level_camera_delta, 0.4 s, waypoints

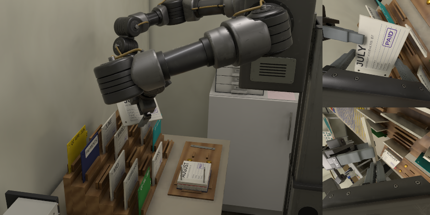R -68 528 1389, 32 68 -66, -30 73 61, 5. L -88 557 1335, -30 73 62, 32 68 -65, 110. Base. Camera 830, 0 38 92, 100 0 0

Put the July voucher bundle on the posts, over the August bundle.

R500500500500500500495 L500500500500500500486 B500500500
